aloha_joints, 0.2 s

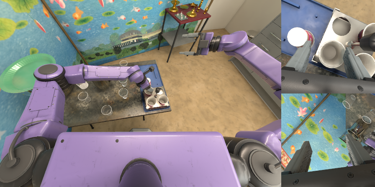R joints 95 76 86 101 136 48 47, 578 -235 361, 45 82 -34, -61 1 -79, 71. L joints 85 26 78 105 58 57 1, 462 -62 126, 18 -45 -87, -93 -38 0, 67. Torso joints 753. Base. Head 0 63. Camera 113 0 698, 45 0 -89, 0 -100 0
[1.479, 0.458, 1.354, 1.837, 1.014, 0.992, 0.024, 0.71, 1.665, 1.327, 1.505, 1.763, 2.373, 0.840, 0.817, 0.76, 0.753, 0.000, 0.000, 0.000, -0.003, 1.106]

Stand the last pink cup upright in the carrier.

[1.475, 0.446, 1.355, 1.858, 0.827, 1.040, 0.327, 0.70, 1.665, 1.327, 1.505, 1.763, 2.373, 0.841, 0.817, 0.76, 0.753, 0.000, 0.000, 0.000, -0.003, 1.105]
